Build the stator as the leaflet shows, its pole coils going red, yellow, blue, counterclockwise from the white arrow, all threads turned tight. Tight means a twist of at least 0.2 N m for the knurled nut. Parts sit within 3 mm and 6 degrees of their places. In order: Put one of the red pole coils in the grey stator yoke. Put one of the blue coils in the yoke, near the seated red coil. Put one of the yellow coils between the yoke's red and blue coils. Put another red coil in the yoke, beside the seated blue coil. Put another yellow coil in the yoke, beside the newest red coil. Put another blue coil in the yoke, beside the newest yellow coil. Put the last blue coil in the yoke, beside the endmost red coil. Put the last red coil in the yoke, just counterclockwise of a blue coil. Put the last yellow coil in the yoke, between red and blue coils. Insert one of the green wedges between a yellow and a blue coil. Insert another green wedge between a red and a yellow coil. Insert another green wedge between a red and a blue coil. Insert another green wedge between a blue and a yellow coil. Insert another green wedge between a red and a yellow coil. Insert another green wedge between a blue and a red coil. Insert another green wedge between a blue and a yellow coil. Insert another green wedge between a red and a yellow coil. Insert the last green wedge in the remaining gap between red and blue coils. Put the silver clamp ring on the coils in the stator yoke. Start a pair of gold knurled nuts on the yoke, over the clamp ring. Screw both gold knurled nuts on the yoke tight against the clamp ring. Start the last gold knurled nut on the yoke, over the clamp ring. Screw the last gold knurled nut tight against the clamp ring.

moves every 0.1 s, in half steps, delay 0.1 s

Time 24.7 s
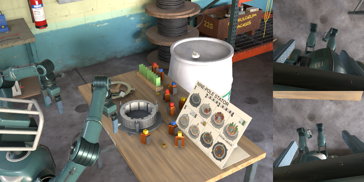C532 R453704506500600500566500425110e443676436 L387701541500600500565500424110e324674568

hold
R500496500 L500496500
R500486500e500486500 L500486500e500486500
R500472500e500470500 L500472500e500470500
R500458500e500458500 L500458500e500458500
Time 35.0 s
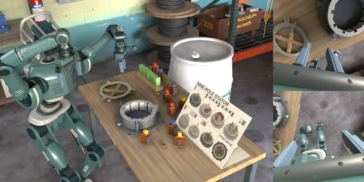C532 R410670554500600500446500416110e340642544 L466716659503600499479499402039e450681732

L587536602501478494500
L585534607501476494500
L583532610501476494500
L576528614501476494500
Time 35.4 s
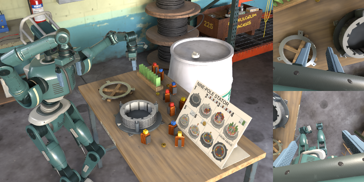C532 R410670554500600500446500416110e340642544 L486725682506600499497499400039e445697742

L572528616501478494500
L568526620502478497500
L564526623502478497500
L560524625502478497500
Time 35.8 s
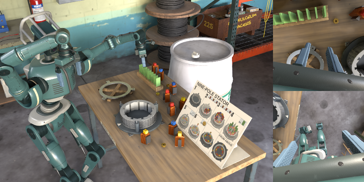C532 R410670554500600500446500416110e340642544 L500732706509600501513499401039e440707747

L555524627502478497500
L550524631502478497500
L545526633501480498500
L540528633501482498500
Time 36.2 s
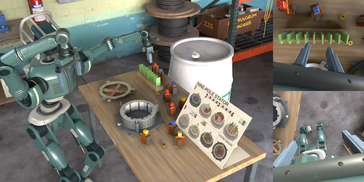C532 R410670554500600500446500416110e340642544 L511738732510600503529500404039e438710748

L535530630501482498500
L530536622503484499500
L525540606503488499500
L516538573502490497500
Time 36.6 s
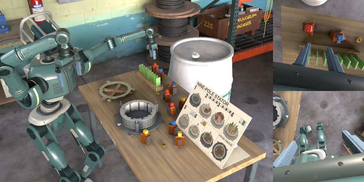C532 R410670554500600500446500416110e340642544 L516744756509600503539499408039e440707747

L510532540
L505518516501498498500
hold
L503498499
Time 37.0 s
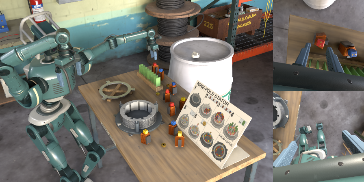C532 R410670554500600500446500416110e340642544 L519752769509599504544500410039e442705745

hold
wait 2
L501500498
hold
L501500498
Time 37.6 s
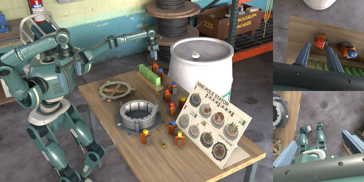C532 R410670554500600500446500416110e340642544 L519752769509599505545500410039e443705745

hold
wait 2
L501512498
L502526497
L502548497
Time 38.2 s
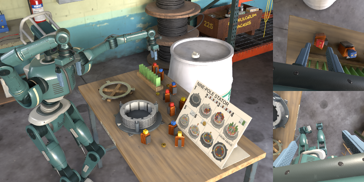C532 R410670554500600500446500416110e340642544 L519752769509599505545500410039e443705745

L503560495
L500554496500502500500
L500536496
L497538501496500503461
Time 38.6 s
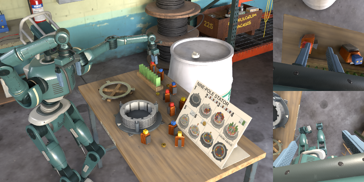C532 R409670554500600500446500416110e341642544 L520761768510599506544501410039e443706745

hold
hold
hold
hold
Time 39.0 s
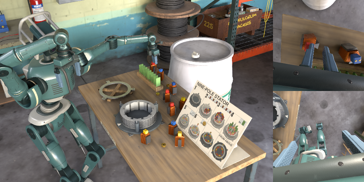C532 R409671553500600500446500416110e340642544 L520761767510599506543502410017e444705744

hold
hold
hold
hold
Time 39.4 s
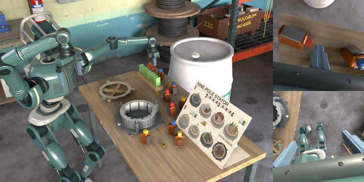C532 R410670555500600500446500416110e341642544 L520766768509600504544500410000e443707745

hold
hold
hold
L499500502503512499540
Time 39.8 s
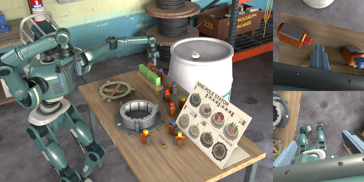C532 R410670554500600500446500416110e340642544 L520766768509599504544500410000e443706745

L498500508504524500540
L495500513504536500540
L493500517504544500540
L490500517506552501540
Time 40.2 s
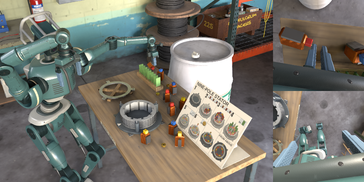C532 R410670554500600500446500416110e340642544 L519766769510599505530502405017e442707745

L491498520508560502540
L490498522508566502537
L489500524508568502500
L488500525509570500500
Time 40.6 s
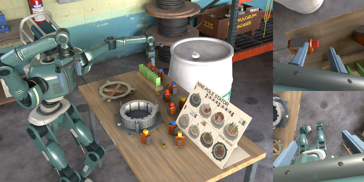C532 R410670554500600500446500416110e340642544 L517765773511599505488506401053e440708747

L488498525511572501500
L489498524511572501500
L489498524511572501500
L490500522511568501500
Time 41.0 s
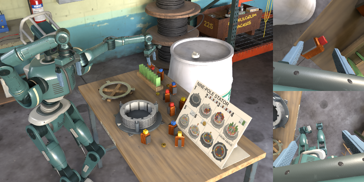C532 R410670554500600500446500416110e340642544 L515765778513599504441511420072e438709748

L490500522511562501500
L491500520509556500500
L493498517509550500500
L495498513506540501500
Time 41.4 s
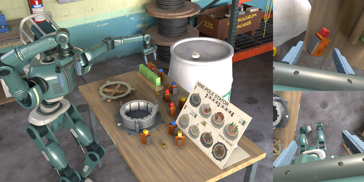C532 R410670554500600500446500416110e340642544 L512765783514599505412515455072e437709749

L497500510504530500500
L499500506503518499500
Le498506499
hold
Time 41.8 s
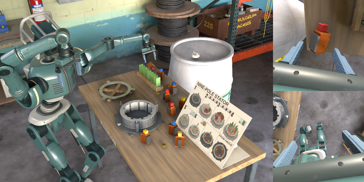C532 R410670554500600500446500416110e340642544 L512765785515599505404516477072e436709749

hold
hold
L500510500
L503520499499500502500
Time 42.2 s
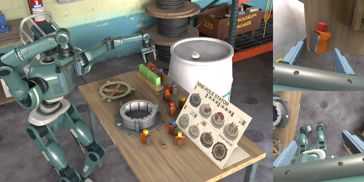C532 R410670554500600500446500416110e341642544 L512765785515599505404516477072e436710749

L504536500
L506548501499500502500
L505556503
L506552501499500502500
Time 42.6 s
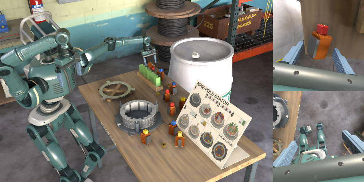C532 R410670554500600500446500416110e341642544 L512771785514599504404515477072e439709747

L504542500
L504528500
L502514501
hold
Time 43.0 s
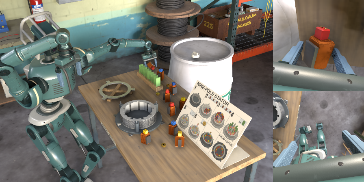C532 R410670554500600500446500416110e341642544 L513781785513599504404514477072e445709743

hold
L500500500500500500460
L500500500500500500460
L500500500500500500460
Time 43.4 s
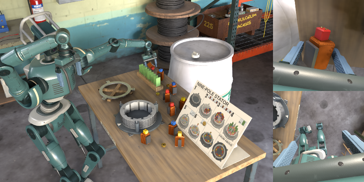C532 R410670554500600500446500416110e341642544 L514781785514599503404514477066e445709743

L500500500500500500460
L497500501500500500490
L497500501499500502490
L499500502499500502490
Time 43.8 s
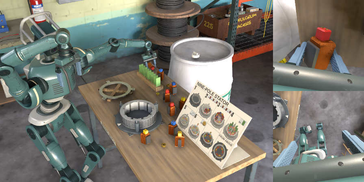C532 R410670554500600500446500416110e341642544 L514781785514599503404514477055e445709743

hold
L500500500
hold
hold
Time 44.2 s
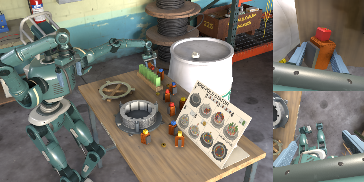C532 R410670554500600500446500416110e341642544 L514781785513599503404514477055e446709742

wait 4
L497500501
hold
hold
L498486499
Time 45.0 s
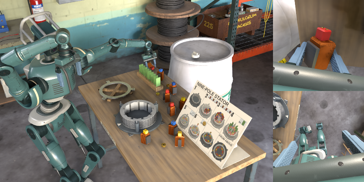C532 R410670554500600500446500416110e341642544 L514781785513599503404514477055e446709742

L498466499
L501432494
L500400488501504498500
L493386468501508498500e454504534
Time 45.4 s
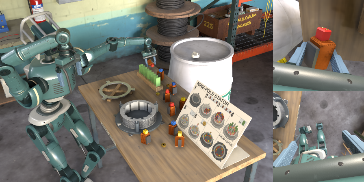C532 R410670555500600500446500416110e341642544 L513775785513599503403513477055e443708745

L486386447500510500500e453508531
L478400421500510500500e452514528
L471416404499512502500
L466432389498514503500
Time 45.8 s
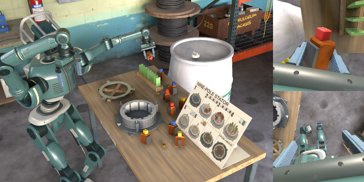C532 R410671554500600500446500416110e340642544 L511753775513599503402514483055e433710751

L463444381494516506500
L462456376492516507500
L461462373491516509500
L460470370490516510500
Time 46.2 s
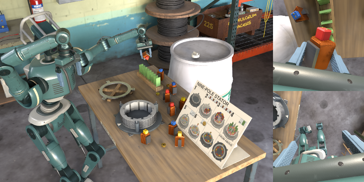C532 R410670554500600500446500416110e341642544 L503740750510599499401510493055e428712754

L459474369487518511500e513498493
L457478368484518512500e516498493
L457480368484518512500e519496490
L455484367483518514500
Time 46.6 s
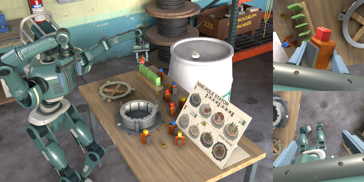C532 R410670554500600500446500416110e340642544 L495736723503599490400503504055e429712753

L455484367482518513500
L455488367480518512500
L455488367480520512500
L454490369479520513500
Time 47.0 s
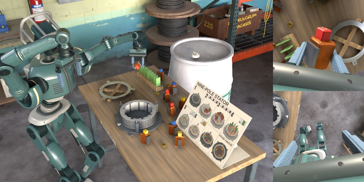C532 R410670554500600500446500416110e340642544 L487734697494597478401497517055e434709750

R502502501501502498460 L454492369479518513500
R509512508506508497460e503510486 L454494369478516511500
R522526514513516493460e508520473 L455494367478516511500
R536540522519524490460e514532459 L455496367478516511500
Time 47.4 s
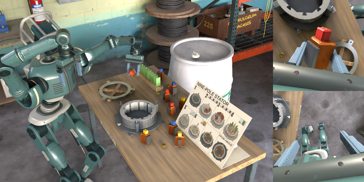C532 R411672556501600503443503418096e341642543 L479733670484593466405494529055e442705745

R545550530526530487460e513532461 L456498370478516511500
R553558536533536486460e508530465 L455500372477514508500e546472450
R559562542537540487466e507526472 L455498372477514508500
R562566544541540488500e511526472 L456498370478514506500
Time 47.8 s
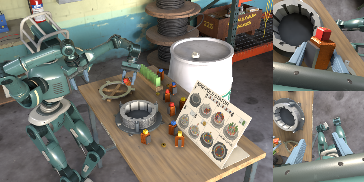C532 R421683562512597520427523435060e343649536 L471733644475586455409494540055e452700736

R565568543544540490500e514530471 L458502371480512507500
R563568542545540493500e516532472 L457504373481510505500
R560564540544538495500e519534474 L457504375483510506500
R556558536541534496500e523534476 L461504382484508505500
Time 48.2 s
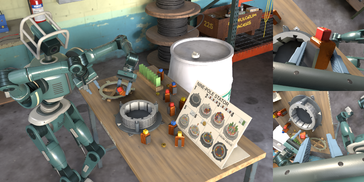C532 R434697571526586543415542469039e347654530 L463734617468578447413497549055e463695721

R550552533538528498500 L466504394486508504500
R540542527532522500500 L473502421488504505500
R531532522525516500500 L481498448491502504500
R522528522514508499500 L490498476494502503500
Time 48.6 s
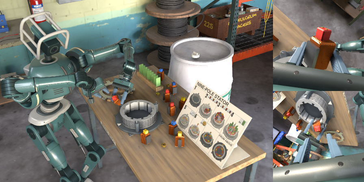C532 R443706577535575556411546494039e352661526 L458736599463573443415499553055e469695705

R518528526 L496496491
R519534531
R522540535
R519538531
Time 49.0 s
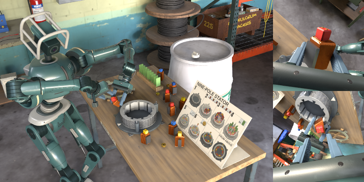C532 R449714583537571560411546500039e357664525 L456736596462572441416499554055e470696702

R516530525e525498512
R508516514e514496508
hold
R500500500
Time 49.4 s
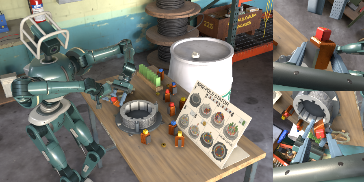C532 R451719587537571559411546500039e362664528 L456736596462571441416499554055e470696702

hold
hold
R501504503
R502508505
R504516514
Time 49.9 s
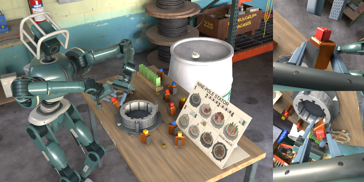C532 R452719587538571559412547500039e363664528 L456736596462571441416499554055e470696702

R506522517
R507524520501502503500
R506524517
R506518515
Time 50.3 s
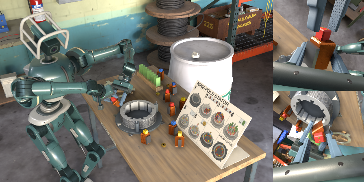C532 R453724591537571559411545501039e366665529 L456736596462571441416499554055e470696702

R504512509
R502504505
hold
R498500499
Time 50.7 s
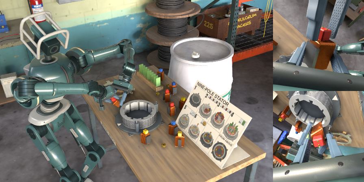C532 R454726593537571559411545501039e368666529 L456736596462571441416499554055e470696702

R498500499500500500461
hold
R500500500
hold
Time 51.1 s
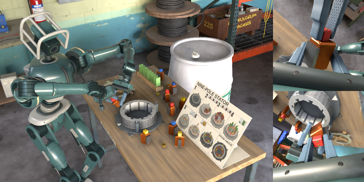C532 R454726593537571559411545501022e368666529 L456736596462571441416499554055e470696702

hold
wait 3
L500500500498500499516
hold
L499502502
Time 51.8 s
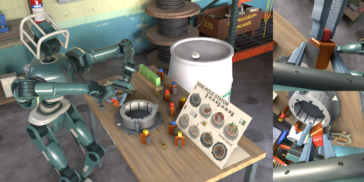C532 R453727592537572559411545501022e368666529 L456735595462571441416500554061e470696702

hold
L503494506
L511480518
L518464529
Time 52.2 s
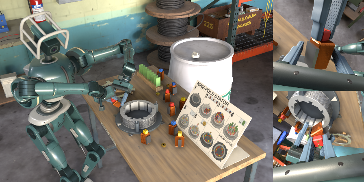C532 R454727592537572559411545501022e368666530 L457735596462571441416500554071e470696703

L522454538
L524454539
L523460533e489486524
L519474531502500501468
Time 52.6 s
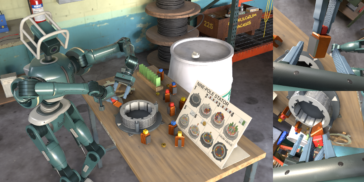C532 R454727593537572559411545501022e368666530 L461727603462571441416500554071e468695709

L519490536
L527504554
L543514583500502500500
R504500505496498500500 L554518608502504497500
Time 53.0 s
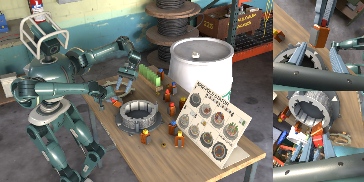C532 R454727592537572559411545501022e368666530 L466724611462571441416499554051e466695715

R511504513487496502500 L559520620508506493500e465512563
R520512522478492506500 L563522625516506488500
R525518530472490509500 L565524626522506485500
R531522535465488513500e565468589 L566526628530504480500
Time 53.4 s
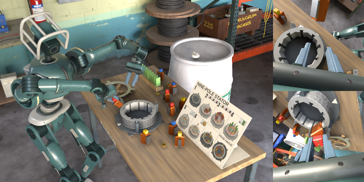C532 R456728595533578553410543494022e373663535 L477728636463576446417500556039e459698728

R536522538460486514500 L567528629534506476500
R538524539459482516500 L568526632537506470500
R536526538460482519500 L570528633540506470500
R535524536462484518500e570534596 L571526631538506469500
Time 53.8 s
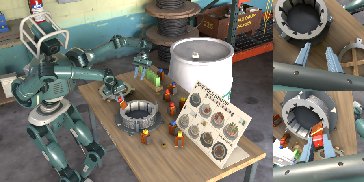C532 R463734602519593531407528474022e387659556 L490734663475590466420500559039e454700734

R534520533463484516500e564552582 L571526631537506470500
R530514528469486515500e555560565 L571526631534506471500
R524510523477490512500e543556554 L570526629530506475500
R515512515486494508500e529546534 L568526628525506480500
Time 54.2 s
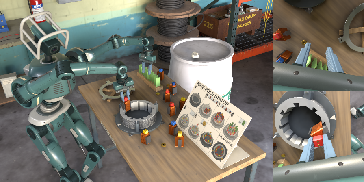C532 R470739609504600506409506458022e401669574 L504739690493599491422500563039e450702738

R508520507e517534510 L567528627518506485500
R502526501e511528488 L566528624510504490500
R501526498e508524482 L565532621506504494500
R500520500e507520488 L562536615505504496500
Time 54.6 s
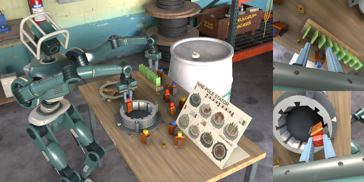C532 R472742612500600500410500456022e406677578 L515744713502600502424500565039e447703741

L557540607504504497500
L544536584
L530534553502502497500
L516524525502502497500
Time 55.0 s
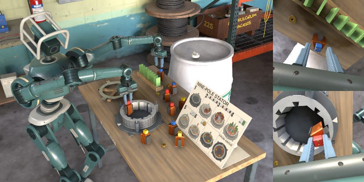C532 R472746611500600500410500456022e406680576 L527753738502600503426500567039e452703737

L507512508
hold
hold
hold
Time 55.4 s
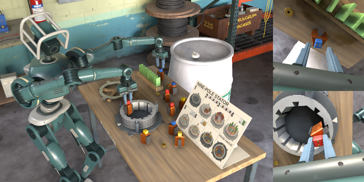C532 R472746611500600500410500456022e406680576 L529756741504600504426500568039e453704736

hold
R499494502
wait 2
R500494500
hold
